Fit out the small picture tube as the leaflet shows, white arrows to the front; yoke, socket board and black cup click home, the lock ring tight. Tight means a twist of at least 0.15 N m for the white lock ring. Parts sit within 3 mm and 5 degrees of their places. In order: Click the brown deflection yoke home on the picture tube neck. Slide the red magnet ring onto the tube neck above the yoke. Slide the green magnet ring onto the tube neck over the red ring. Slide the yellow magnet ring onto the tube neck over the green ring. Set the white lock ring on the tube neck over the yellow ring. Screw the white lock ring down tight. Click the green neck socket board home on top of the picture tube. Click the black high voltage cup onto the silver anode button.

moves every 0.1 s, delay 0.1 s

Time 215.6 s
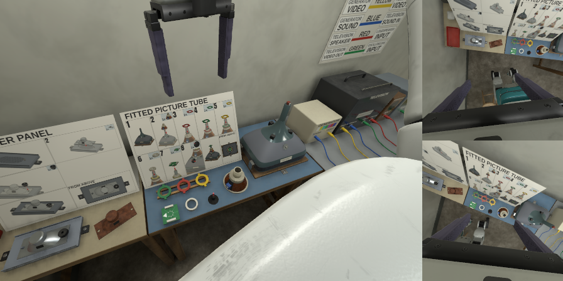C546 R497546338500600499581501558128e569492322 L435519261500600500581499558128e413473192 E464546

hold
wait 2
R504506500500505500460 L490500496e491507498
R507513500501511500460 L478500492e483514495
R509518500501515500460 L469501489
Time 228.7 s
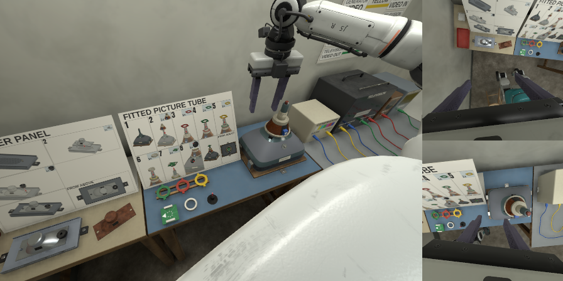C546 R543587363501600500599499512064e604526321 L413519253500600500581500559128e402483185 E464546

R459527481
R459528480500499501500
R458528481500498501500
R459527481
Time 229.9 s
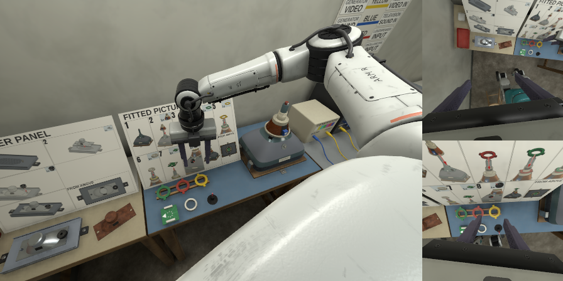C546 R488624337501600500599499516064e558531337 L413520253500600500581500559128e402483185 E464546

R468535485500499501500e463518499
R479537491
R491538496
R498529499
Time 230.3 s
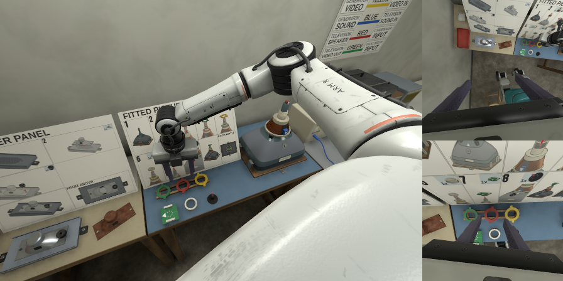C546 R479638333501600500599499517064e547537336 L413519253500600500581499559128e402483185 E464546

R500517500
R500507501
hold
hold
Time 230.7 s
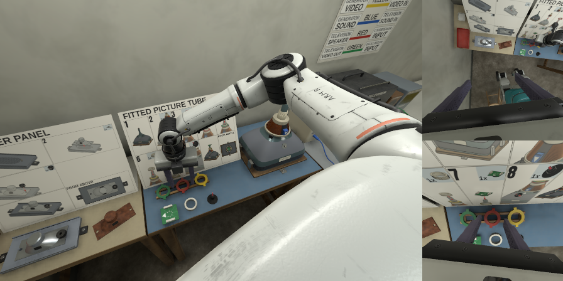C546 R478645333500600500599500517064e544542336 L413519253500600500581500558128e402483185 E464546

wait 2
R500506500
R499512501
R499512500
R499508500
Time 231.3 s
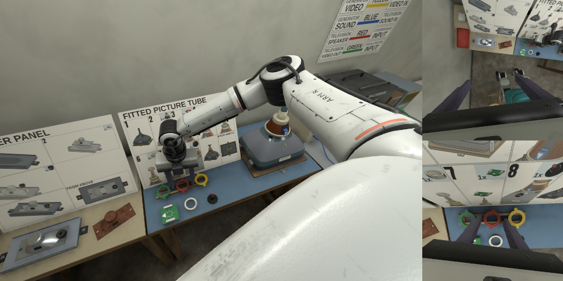C546 R478647333500600500599500517064e544544335 L413519253500600500581500559128e402483185 E464546

R500504500
hold
hold
hold
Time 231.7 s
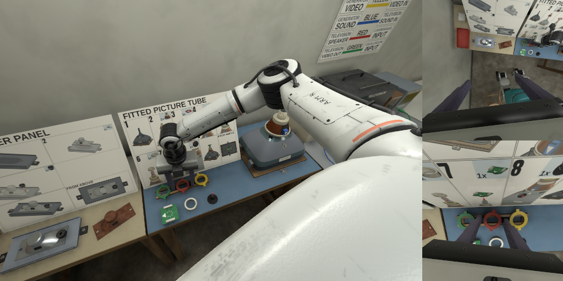C546 R478650333500600500599500517064e543545335 L413519253500600500581500559128e402483185 E464546

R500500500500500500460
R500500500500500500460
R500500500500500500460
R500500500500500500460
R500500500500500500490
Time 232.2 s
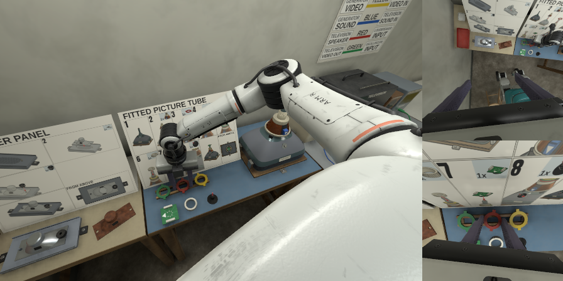C546 R478650333500600500599500517051e543545335 L413519253500600500581500559128e402483185 E464546

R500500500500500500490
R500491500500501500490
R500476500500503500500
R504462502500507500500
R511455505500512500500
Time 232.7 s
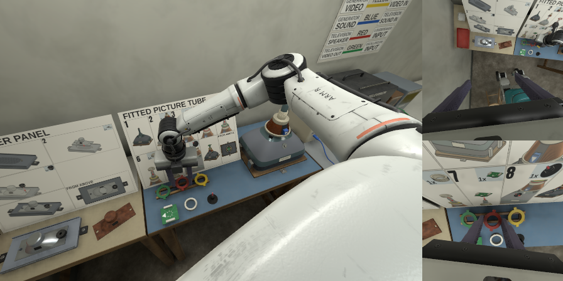C546 R478642333500600500599500514052e545542336 L413519253500600500581500559128e402483185 E464546

R520456510499516500500e527474503 Le499500500
R531463515499517499500 Le501497498
R538468517500517499500
R540471518500516499500
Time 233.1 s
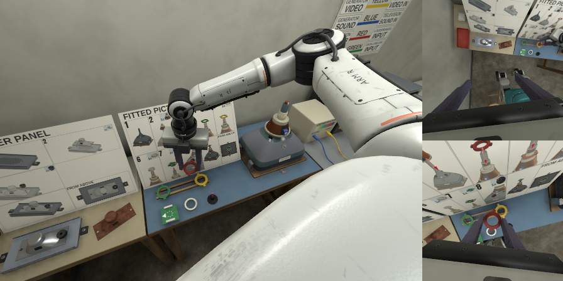C546 R489625338500600500599500489051e557532337 L413519253500600500581499559128e402483185 E464546

R540471519500516499500
R540471519499516499500
R540471519499516500500
R540471519500516500500
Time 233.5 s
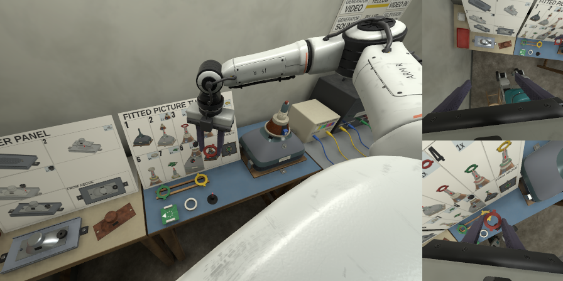C546 R507611346500600500594500465051e577527334 L413519253500600500581499559128e403482185 E464546

R541471520500516499500
R541471519500516498500
R540470519500516499500e527496485
R540470520500516499500e524495485
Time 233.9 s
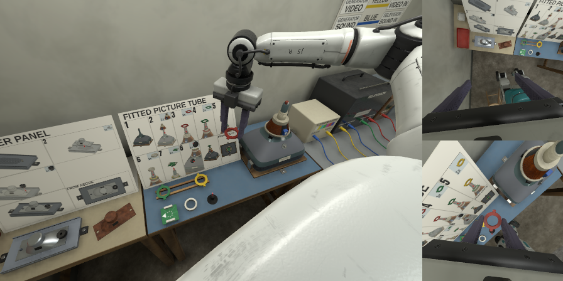C546 R527596356499600500580501440051e596525326 L413519253500600500581499559128e403482185 E464546

R540471519500516499500
R540471519500516499500
R540472520500516499500
R541474520500516499500
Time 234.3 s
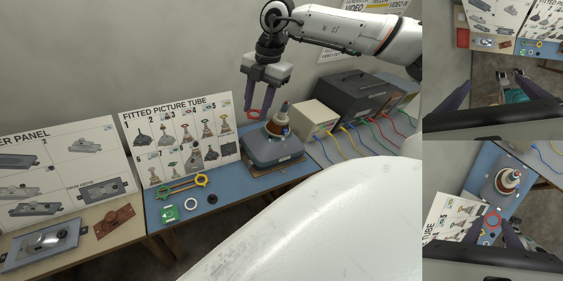C546 R545583365499600500563500422051e605525320 L413519253500600500581499559128e403482185 E464546

R541478520500515499500
R540486519501514499500
R538495518501514499500
R536501518500513499500
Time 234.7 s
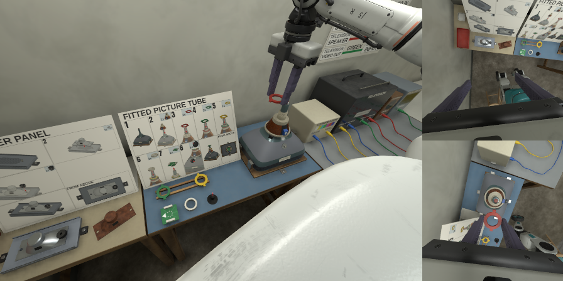C546 R561576372499600500546500411051e608527317 L413519253500600500581499559128e403482185 E464546

R528510514500509499500
R515521508501505499500
R506527503
R502526501
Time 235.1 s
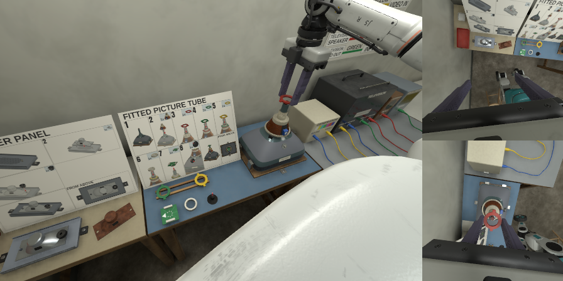C546 R571584377501600500535500406051e611530315 L413519253500600500581499559128e403482185 E464546

R500520500
R500510500
R500503500
hold
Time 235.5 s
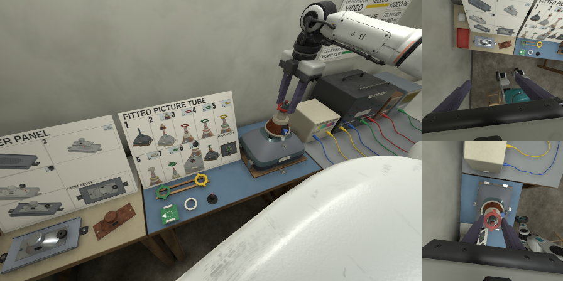C546 R571590377500600500535500406051e612531314 L413519253500600500581500559128e403482185 E464546

hold
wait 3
R500504500500501500500
R499509500500502500500
R500512501
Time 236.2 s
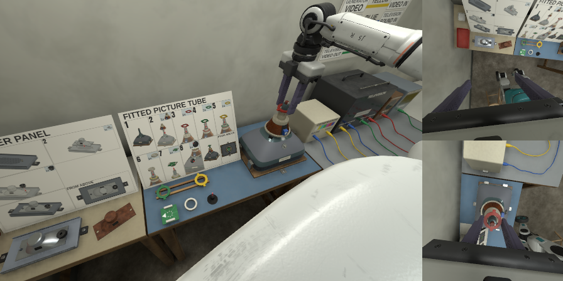C546 R571592377501600500534500406051e612531314 L413519253500600500581500559128e403482185 E464546

R500512501
R500515500
R500517500
R500514500500500501500
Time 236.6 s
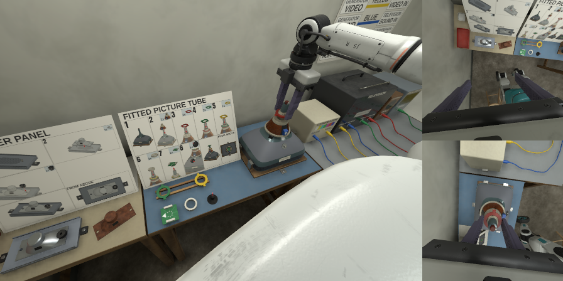C546 R571598377501600500533500406051e612532314 L413519253500600500581500559128e403482185 E464546

R500510500
hold
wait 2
R500500500500500500513
hold
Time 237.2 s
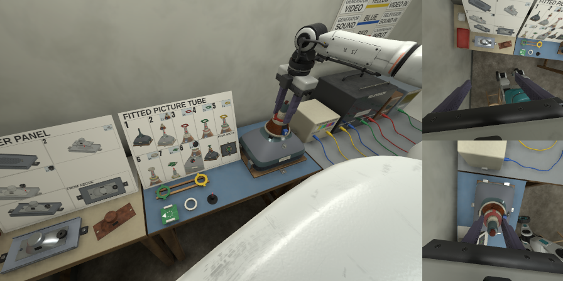C546 R571601377500600500533500406051e612533314 L413519253500600500581500559128e403482185 E464546

hold
hold
hold
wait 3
R500485500500498500500
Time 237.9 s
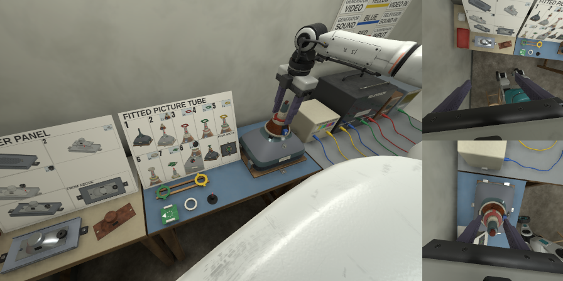C546 R571601377500600500533500406064e612533314 L413519253500600500581500559128e403482185 E464546

R500468500500496500500
R500457500500492500500
R497454498500487499500e494488504
R484463493500484499500e493485505
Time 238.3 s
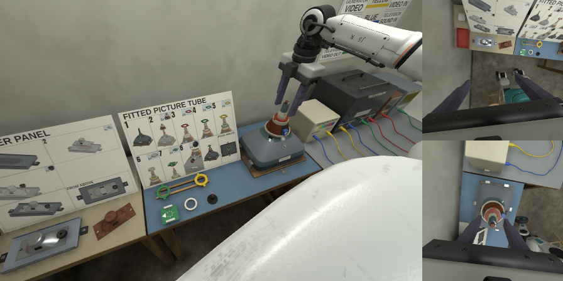C546 R571589377499600500540501408064e612531314 L413519253500600500581500559128e403482185 E464546

R470476487499483500500e491488507
R461494482499484500500
R457508480500484499500
R456516480500484500500
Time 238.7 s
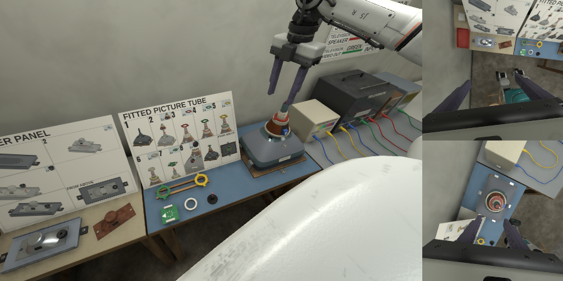C546 R557579371500600500564500423064e607526318 L413519253500600500581500559128e403482185 E464546

R457521480499485501500
R458523480499485501500
R458523481500485500500
R458523481500485500500
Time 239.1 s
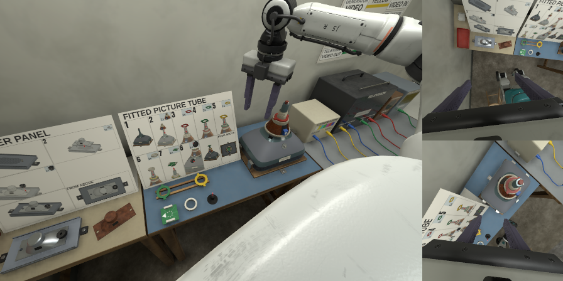C546 R540587363500600500579500438064e602525322 L413519253500600500581500559128e403482185 E464546

R458523481499485501500e476496514
R458523481499485501500e473495514
R458522481500485501500e470497514
R458523480500485501500
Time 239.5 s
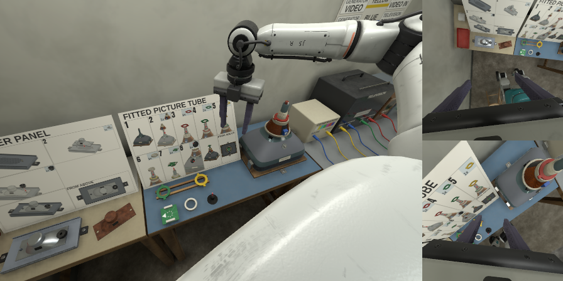C546 R522597354501600500591499458064e591523328 L413519253500600500581500559128e403482185 E464546

R457523481500485501500
R457522481500485501500
R458522481500485501500
R459523481500485501500
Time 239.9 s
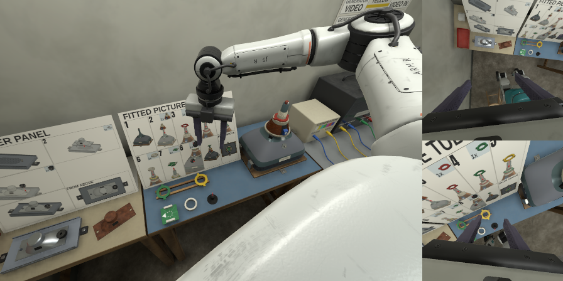C546 R502607346501600500598499481064e574524334 L413519253500600500581500559128e403482185 E464546

R458523481500485501500e458506505
R458522481500485501500
R458522481500485501500
R458523481500485501500
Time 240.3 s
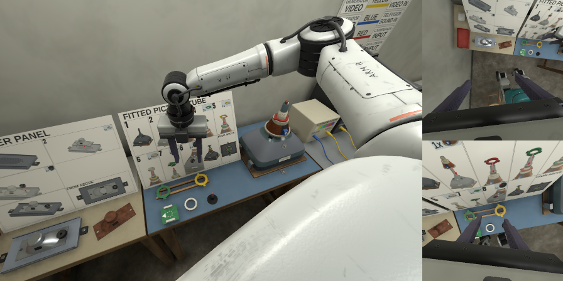C546 R482619336501600500600499507064e550529337 L413519253500600500581500559128e403482185 E464546

R459524481500486501500
R463528483500487501500
R468533486501488501500
R480537492501493500500
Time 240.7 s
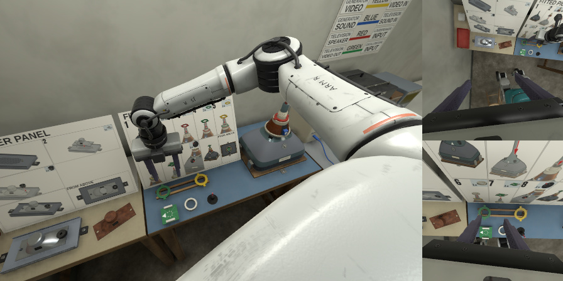C546 R466629329500600499597500526064e536536334 L413519253500600500581500559128e403482185 E464546

R492536497500497501500
R499526500
R501515500
hold
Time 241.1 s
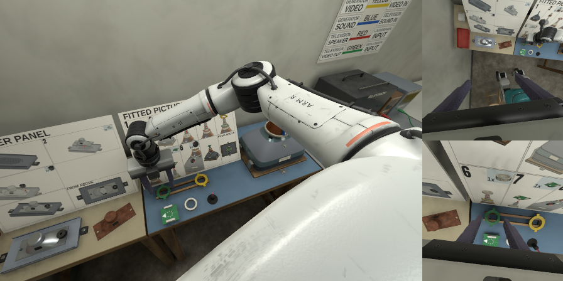C546 R460644326500600500594500533064e528545331 L413519253500600500581500558128e403482185 E464546

R500501501
R500500501
hold
hold
R500506500
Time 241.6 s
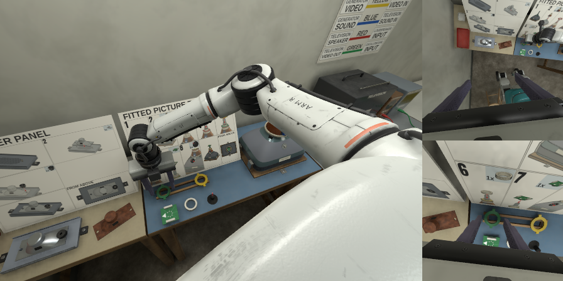C546 R460645326500600500594500533064e528546331 L413519253500600500581500559128e403482185 E464546

R500512500
R500512500
R499508500
hold
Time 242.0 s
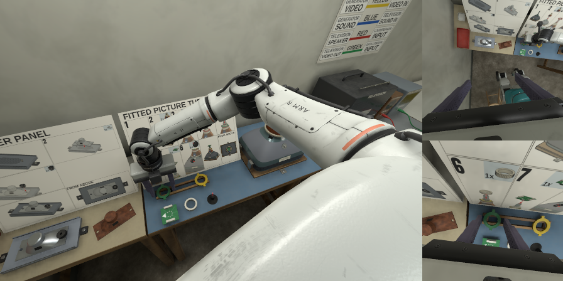C546 R460649326500600500594500533064e528548330 L413519253500600500581500559128e403482185 E464546

hold
R500500500
hold
R500500500500500500460
R500500500500500500460
R500500500500500500460
hold
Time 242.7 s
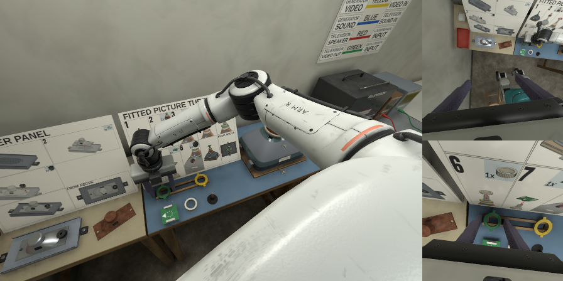C546 R460650326500600500594500533064e527549330 L413519253500600500581500559128e403482185 E464546

R500500500500500500490
R500500500500500500490
R500498500500501500490
R500484500500503500500e502487503
R501467501500505500500
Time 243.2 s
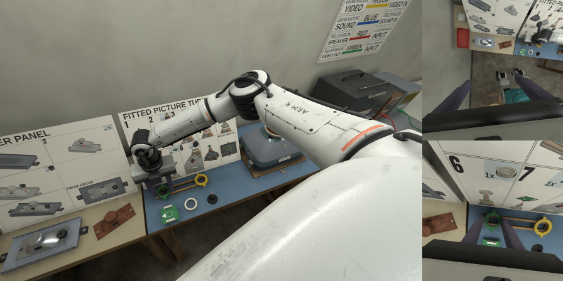C546 R460649326500600500595500532051e528546330 L413519253500600500581500559128e403482185 E464546

R509457504500510499500
R518455508500515499500
R529461513499517500500
R539469517499517499500
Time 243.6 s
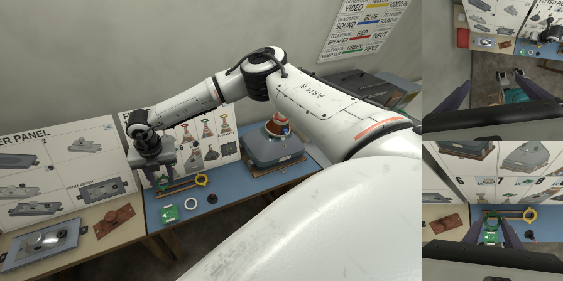C546 R464632328500600501598500518051e534537334 L413519253500600500581499558128e403482185 E464546

R543473519499517499500
R544474520500517499500
R544474520500516499500e545482500
R544474520500516499500
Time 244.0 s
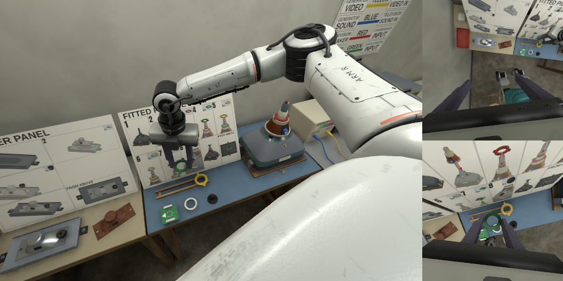C546 R485617337500600500599500488051e559527337 L413519253500600500581499558128e403482185 E464546

R544475520500516499500
R544475520500516499500
R543474520499516500500
R543474521499516500500
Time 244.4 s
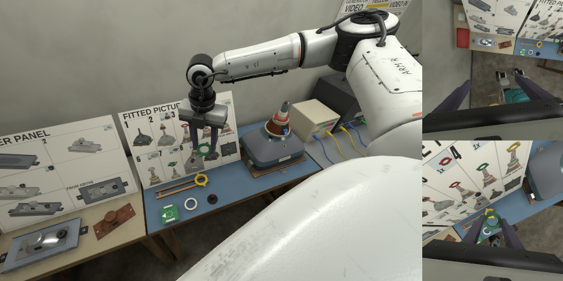C546 R504606346500600500593501464051e580524333 L413519253500600500581499559128e403482185 E464546

R544475521500516499500
R544475520500517499500
R543474519500517499500e529498485
R543474520500516499500e526499485
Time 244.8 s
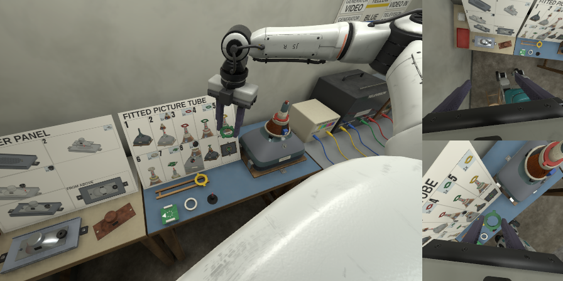C546 R521596354499600500583501444051e592524328 L413519253500600500581499559128e403482185 E464546

R544474521500516499500e522500486
R544474520500516499500
R544475520500516499500
R544478520500516499500
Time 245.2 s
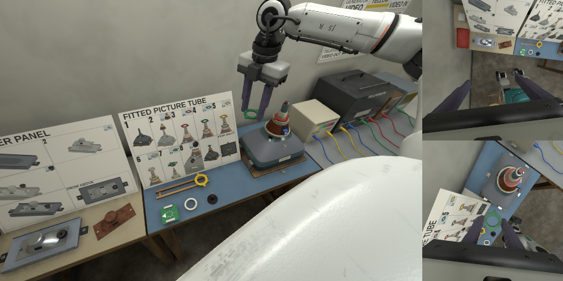C546 R541584363499600500566500425051e603524321 L413519253500600500581499559128e403482185 E464546

R542483520501515499500
R540490519501514499500
R539496519500513499500
R536503517500512499500
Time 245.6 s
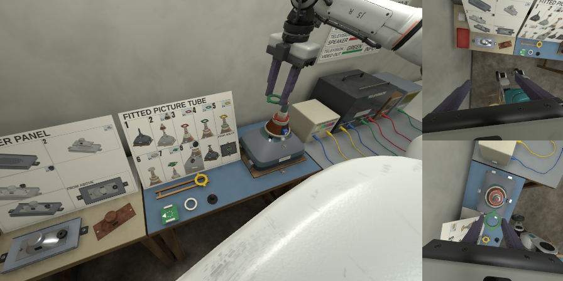C546 R562576373499600500545500411051e609527317 L413519253500600500581499559128e403482185 E464546

R525515512500508499500
R512525506501504499500
R504528502
R501525500
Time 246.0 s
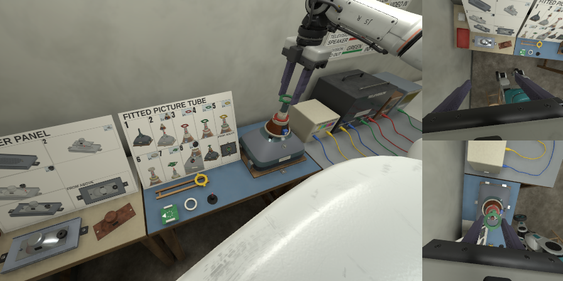C546 R571584377500600500535500406051e611530315 L413519253500600500581499559128e403482185 E464546

R500516500
R500507500
hold
R499500500
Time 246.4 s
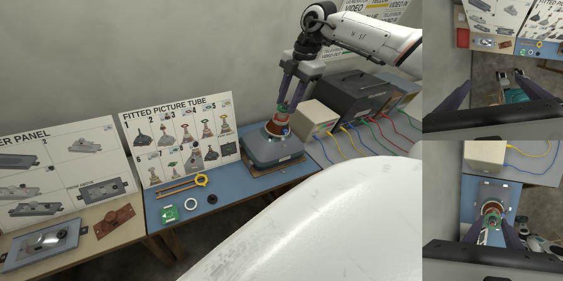C546 R572590377500600500535500406051e612531314 L413519253500600500581500559128e403482185 E464546

hold
hold
hold
R501504500500501500500
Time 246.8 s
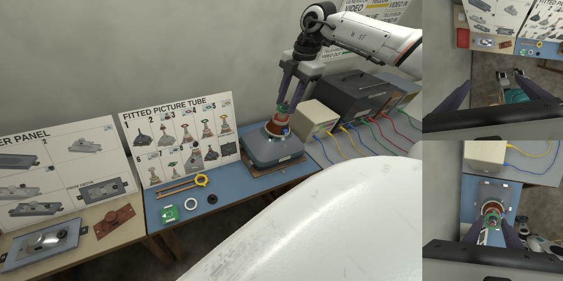C546 R571590377500600500535500406051e612531314 L413519253500600500581500559128e403482185 E464546

R501508501500502500500
R501510501
R500511500
R500513500
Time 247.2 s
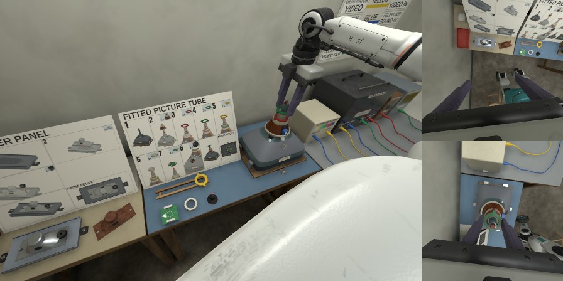C546 R572594378500600500533500406051e612531314 L413519253500600500581500559128e403482185 E464546

R500515500
R500513500
R500509500
R500504500
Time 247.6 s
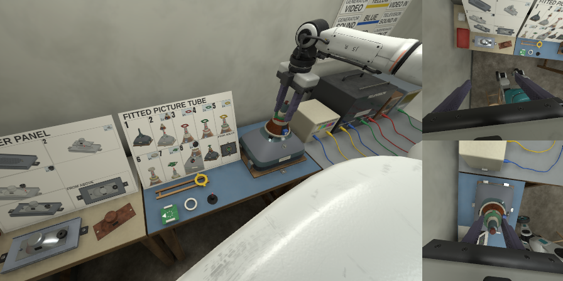C546 R572600378500600500533500406051e612532314 L413519253500600500581500559128e403482185 E464546

hold
hold
R500501500500500500513
hold
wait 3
